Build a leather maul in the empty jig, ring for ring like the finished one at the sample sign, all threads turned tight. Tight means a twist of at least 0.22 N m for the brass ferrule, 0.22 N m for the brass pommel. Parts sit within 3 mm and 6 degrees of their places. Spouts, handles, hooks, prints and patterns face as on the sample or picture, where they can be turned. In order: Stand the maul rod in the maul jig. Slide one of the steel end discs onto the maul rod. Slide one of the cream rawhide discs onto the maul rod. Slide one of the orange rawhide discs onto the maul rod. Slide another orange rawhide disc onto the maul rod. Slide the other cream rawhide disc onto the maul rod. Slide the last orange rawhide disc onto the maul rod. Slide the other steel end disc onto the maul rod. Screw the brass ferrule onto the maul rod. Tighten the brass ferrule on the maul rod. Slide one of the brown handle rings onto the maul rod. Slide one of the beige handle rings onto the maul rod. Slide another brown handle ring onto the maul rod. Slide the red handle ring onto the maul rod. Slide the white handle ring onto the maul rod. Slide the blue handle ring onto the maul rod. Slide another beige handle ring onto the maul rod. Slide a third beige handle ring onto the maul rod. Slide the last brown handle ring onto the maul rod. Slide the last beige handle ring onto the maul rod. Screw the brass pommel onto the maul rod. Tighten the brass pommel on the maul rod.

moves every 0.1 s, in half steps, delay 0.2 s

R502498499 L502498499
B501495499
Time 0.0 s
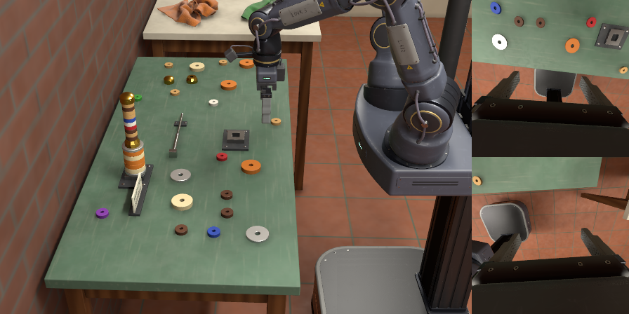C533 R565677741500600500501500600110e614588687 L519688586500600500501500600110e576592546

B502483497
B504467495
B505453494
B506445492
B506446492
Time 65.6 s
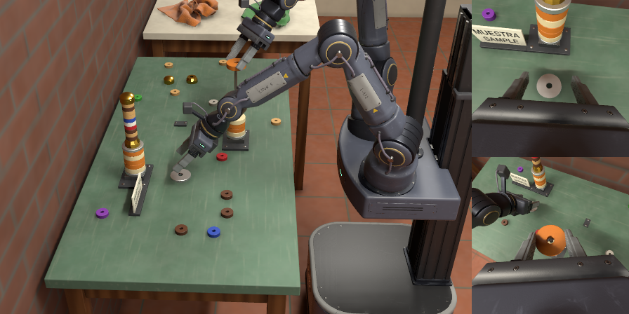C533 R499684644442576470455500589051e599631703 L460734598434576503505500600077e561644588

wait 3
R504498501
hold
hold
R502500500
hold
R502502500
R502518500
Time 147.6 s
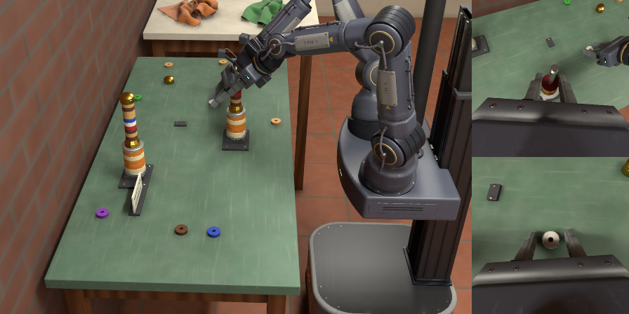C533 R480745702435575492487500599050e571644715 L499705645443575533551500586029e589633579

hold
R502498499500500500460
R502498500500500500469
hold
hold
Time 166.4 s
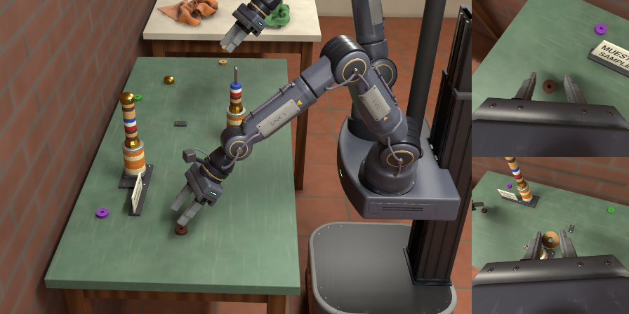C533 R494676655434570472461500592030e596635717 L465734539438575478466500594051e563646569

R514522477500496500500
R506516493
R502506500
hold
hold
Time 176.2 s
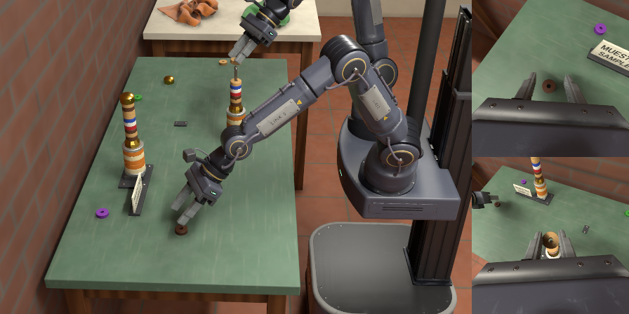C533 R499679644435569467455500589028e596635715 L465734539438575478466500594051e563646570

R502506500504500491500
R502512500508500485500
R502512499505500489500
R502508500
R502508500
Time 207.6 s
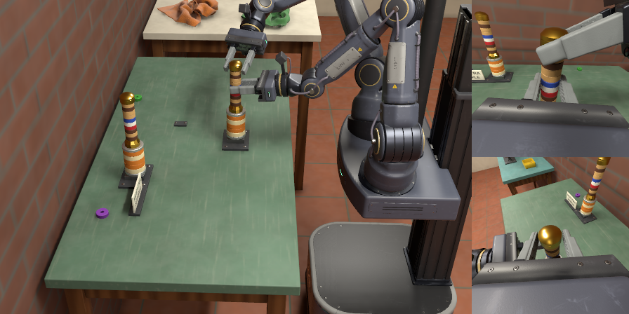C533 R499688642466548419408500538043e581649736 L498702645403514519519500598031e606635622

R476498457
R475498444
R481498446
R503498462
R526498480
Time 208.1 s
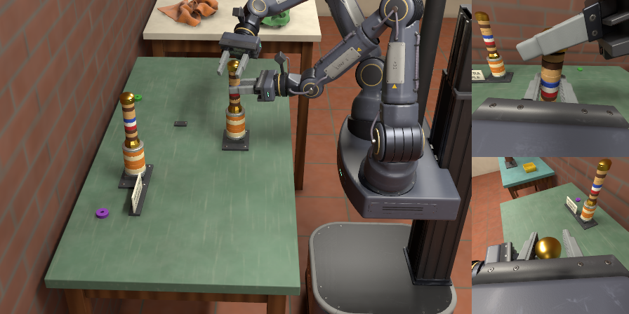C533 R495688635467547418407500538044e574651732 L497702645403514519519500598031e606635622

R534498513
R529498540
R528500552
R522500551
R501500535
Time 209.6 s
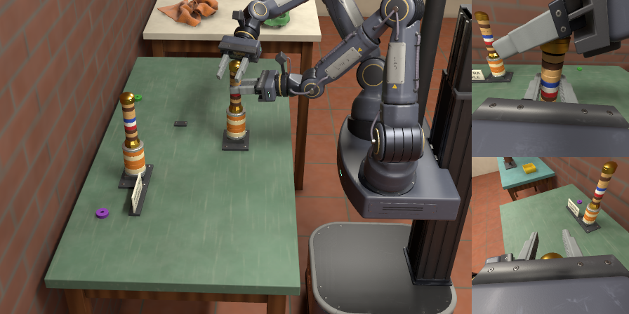C533 R496688630466547418408500538044e573650730 L498702645403514519519500598031e606635622

R524500551
R501500537
R480498515
R469498484
R474498456
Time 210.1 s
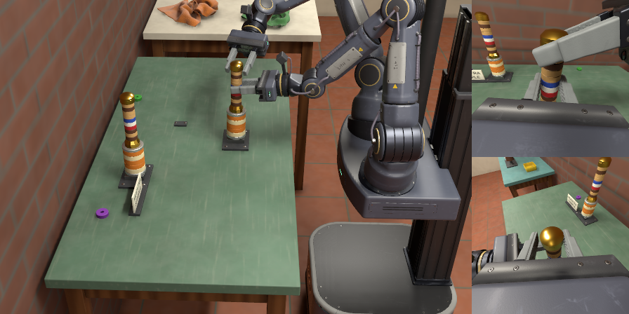C533 R500688642466547418408500538043e581649736 L498701645403514519519500598031e606635622

R475498444
R481498446
R503498462
R525498482
R534498513
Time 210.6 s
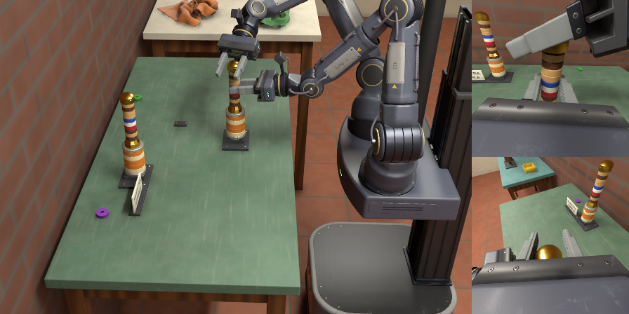C533 R494688632467547418407500538044e572651731 L497702645403514519519500598031e606635622

R529498540
R529500555
R522500551
R501500537
R480498515
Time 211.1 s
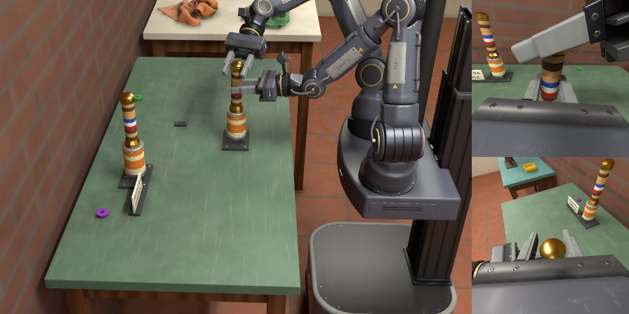C533 R499688637466547418408500538044e579649734 L498702645403514519519500598031e607635622

R471498484
R474498456
R475498444
R481498446
R502498459
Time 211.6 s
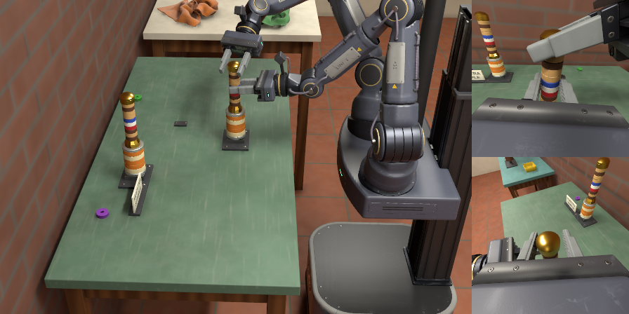C533 R496688638467547418407500537044e576651734 L497702645403514519519500598031e606635622

R525498482
R533498515
R529498542
R529500555
R525500550
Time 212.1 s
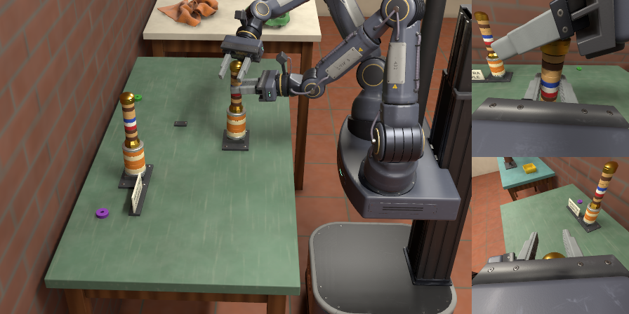C533 R497688631466547418408500538044e575649731 L498702645403514519520500598031e607635622

R511500532
R495500513
hold
R498498500
hold
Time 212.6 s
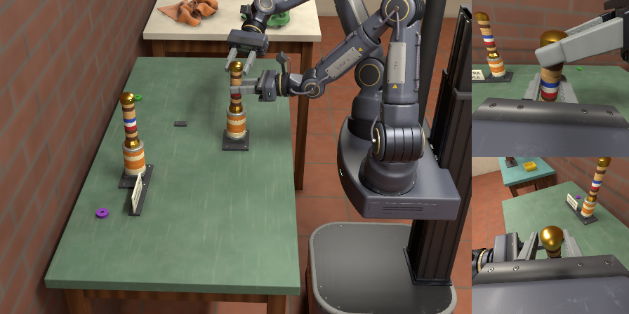C533 R500688642466547418408500538043e581649736 L498702645403514519519500598031e606635622

hold
R493498502
R485498502
R480498481
R475500459
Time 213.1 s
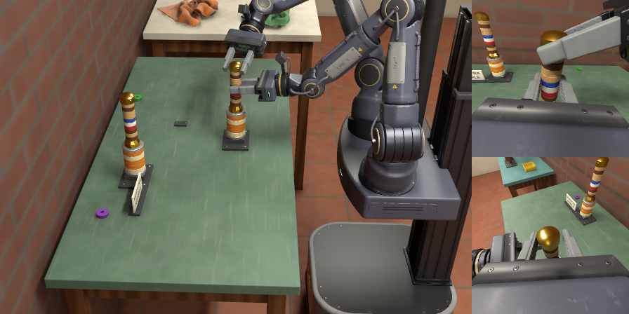C533 R499688642467547418408500538044e581650736 L498702645403514519519500598031e606635622

R475500444
R478498447
R500498459
R522498477
R534498511
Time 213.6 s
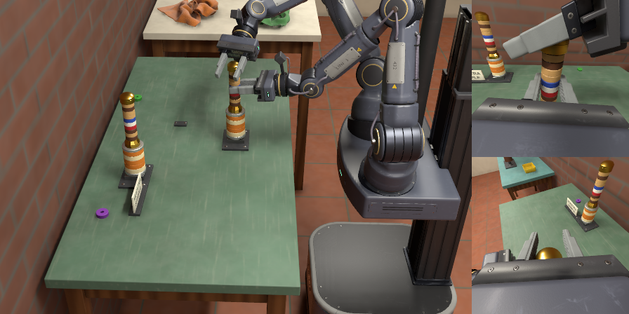C533 R494688631467547418407500538043e572651731 L497702645403514519519500598031e606635622

R529498540
R528500552
R524500551
R505498536
R481498520
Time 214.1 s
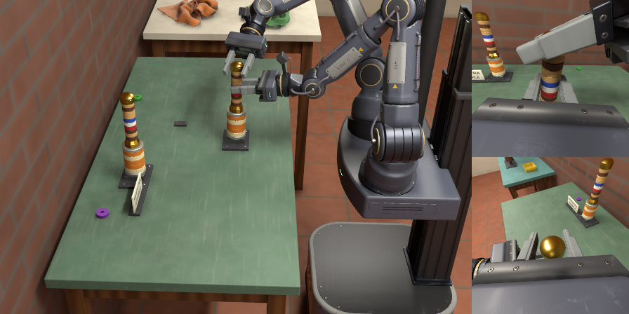C533 R500688638466547418408500538044e579649734 L498702645403514519519500598031e607635622

R470498488
R473500458
R475500444
R479498445
R498498458
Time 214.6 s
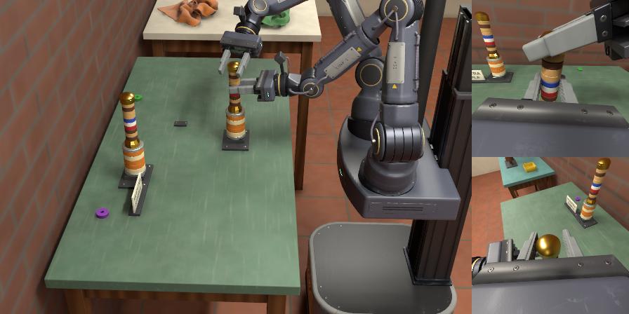C533 R496688637467547418407500537044e576651734 L497702645403514519519500598031e606635622

R522498479
R534498511
R529498538
R528500552
R526500554 L494498499502500500500
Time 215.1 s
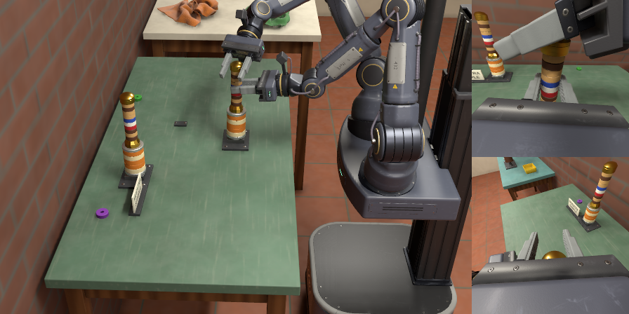C533 R498688632466547419408500538044e575649731 L498702645403514519520500598031e607635622

R503500538
R481500518 L497498497
R470500486
R475498459
R475498444
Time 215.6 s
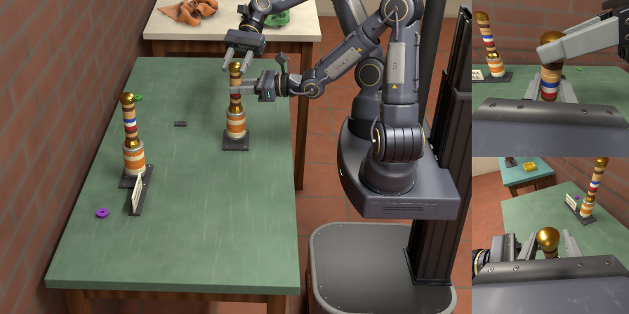C533 R498688642467547418407500538044e580650736 L497702645403514519519500598031e606635621

R479498445
R500498459
R524498479
R532498510
R529498538
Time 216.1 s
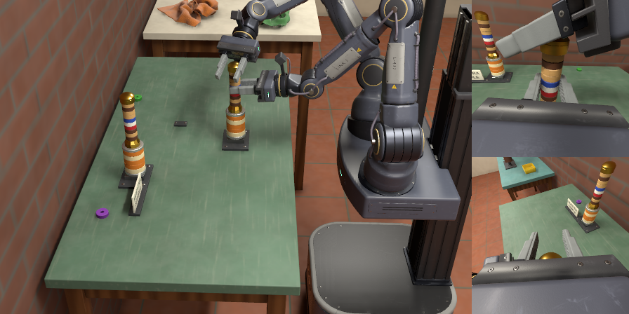C533 R495688630466547418408500538043e572651730 L497702645403514519519500598031e606635621

R529502555
R527506556
R504502540
R481500520
R470498488500500500500
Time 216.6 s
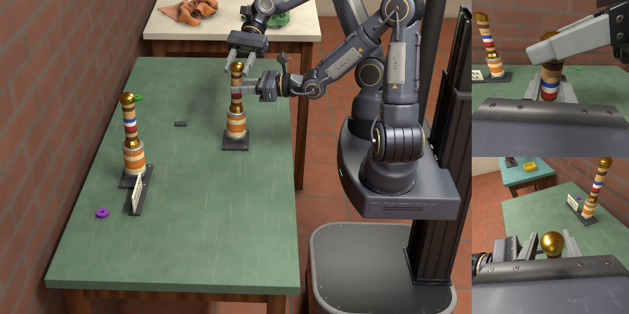C533 R500688641466547418408500538044e581649736 L498702645403514520520500598031e606635621

R473498458 L502498499500500502500
R475498444
R479498443
R499498456
R522498477
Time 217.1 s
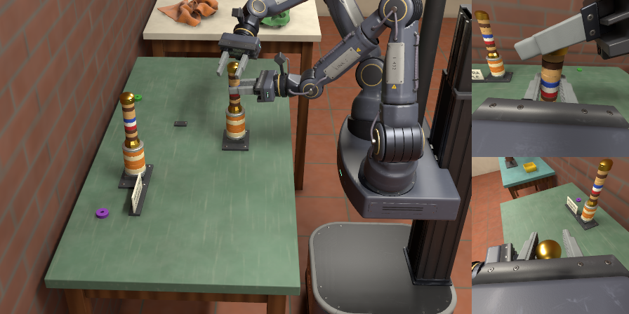C533 R494688634467547418407500537044e574651733 L497702644403514519519499598031e605635621

R532498512
R529498538
R528502554
R527506556
R513500538
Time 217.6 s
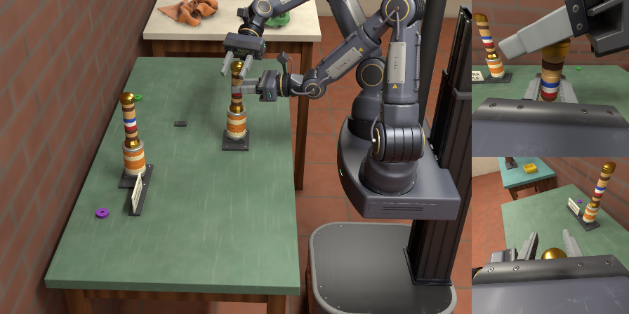C533 R499687635466547418407499538044e576649732 L499702646403513520520501598031e607635622

R498498516
R488498491
R487498476
R493498480
hold
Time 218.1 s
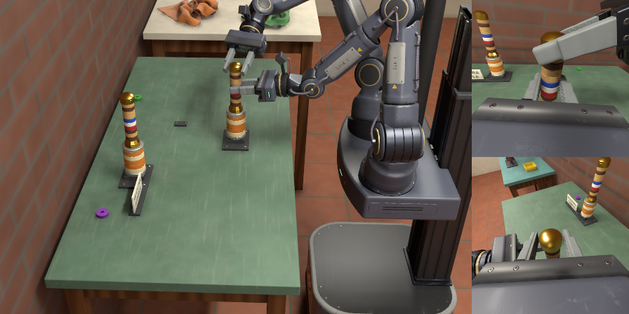C533 R499688640467547418407500538043e580650736 L498702645403514519520499598031e606635621

hold
R502498499500500500460 L500498498500500502517
R502498499500500500460
R502500499500500500460
R500500498500500500463
hold
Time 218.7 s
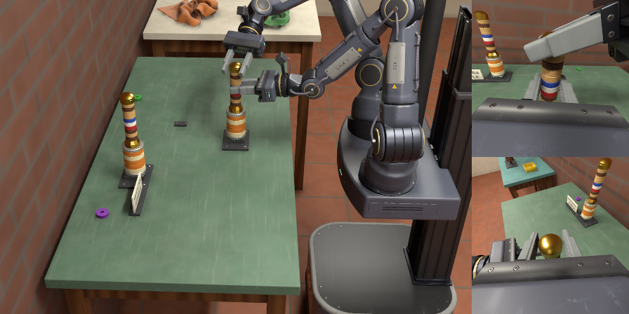C533 R498688638467547418407500538037e578650735 L498702645403514519520499598032e606635621

hold
R502500499
hold
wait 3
R498500500500516500500 L524496494
R496500501502530500500 L545494487500500498500
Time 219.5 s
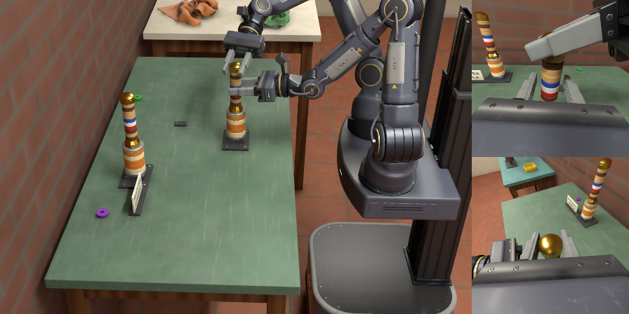C533 R498688638467547418407500538037e578650735 L498702645403514519520500598048e606635622

R495500503502538500500 L553496468498500491500
R493500504500540500500 L543502451496502484500
R493502504500540500500 L522512436494504476500
R495502505500540500500 L502520426492504467500
R497502505500536500500 L493522430492504467500
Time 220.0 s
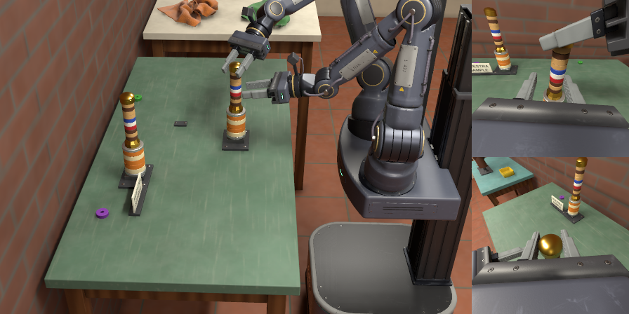C533 R497688639447547429420500560037e586643729 L507702637405522520521500598048e613632610

R499502506500532500500 L494520441492502473500
R498502508500530500500 L495518447494502476500
R498502508500528498500 L496514451495502478500
R499502506500524498500e526482453 L495512453495502480500
R498502508500524498500 L497512456495502480500
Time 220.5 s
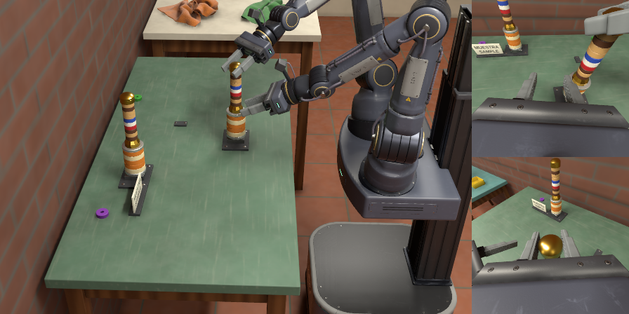C533 R495688640430547446439499579037e595635716 L506707621414547521524501597048e613630589

R498502508500524500500 L497512456495502478500
R499502506500526500500e528486439 L496514450493502478500
R498502508500530498500 L496516441494502476500
R496502509500534498500 L496516441494502474500
R496502509500538498500 L495514447494502476500
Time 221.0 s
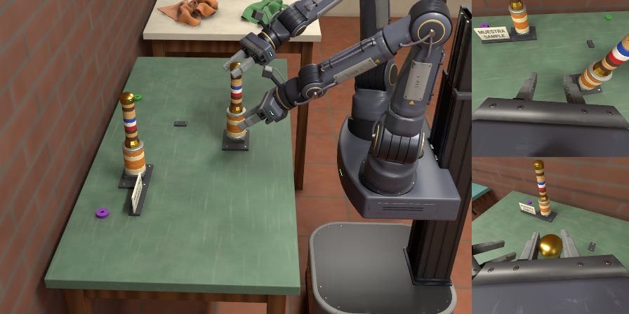C533 R495688641421547460454500589037e602631704 L505711608426564520526501596048e612630585

R495500511500544500500 L498510460494502482500
R497500512502544500500 L499504479
R500498508502536500500 L501500494
R501498504500520500500 L501498502500500500500
hold
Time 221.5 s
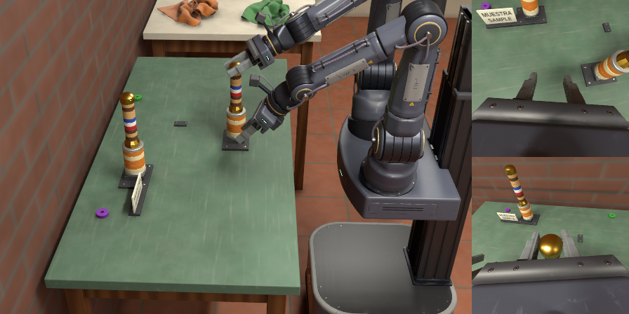C533 R494688643413547486484500599038e611630684 L504714598437575518528500596048e608630583

hold
L502498500
R502498500500504500514
hold
hold
hold
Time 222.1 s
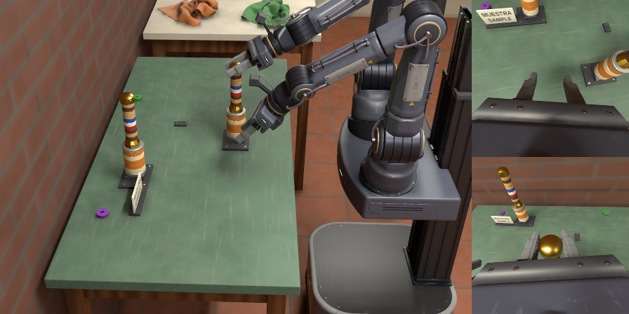C533 R494688644412547490489500599037e612630679 L504714598437575518528500596048e608630583

hold
hold
R512496503
R530492503
R554482505
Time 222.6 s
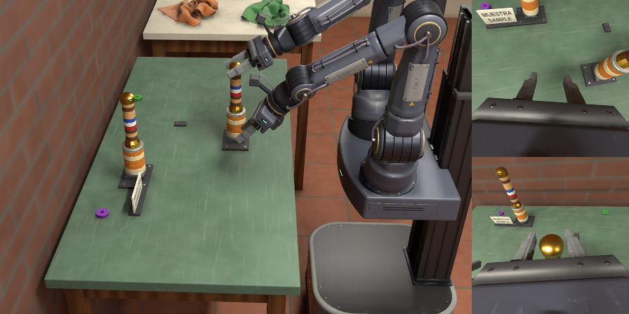C533 R494688643412547491490500600051e612631679 L504714598437575518528500596048e608630583

R576468509
R572450516501498496500
R545432526502496490500
R515432547501496486500
R499456576502496484500
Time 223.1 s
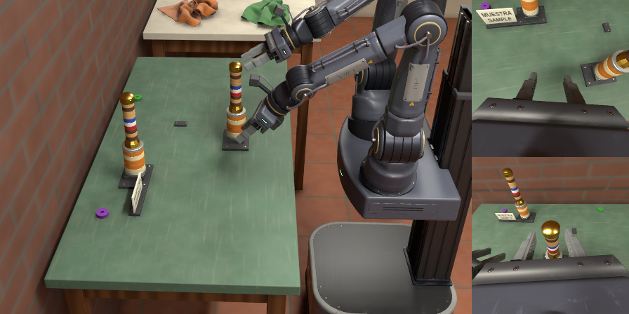C533 R508681645413548491490500599051e620630695 L504714598437575519528500596048e608630583

R494484597502496484500
R493496608503496486500
R493506608503496486500
R494518606501496486500e480552596
R495536594502496484500e487546577
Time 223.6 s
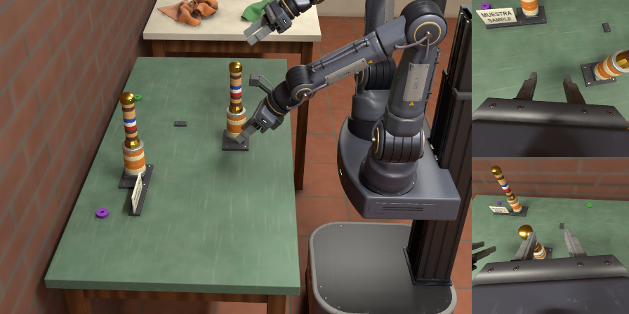C533 R509672665420559489485499599051e613636725 L504714599437575518528500596048e608630583

R497562578504496484500e490538555
R498584557504496484500e494526533
R502598532504496484500e494512515
R503588511503498486500e492500500
R504570501502498490500
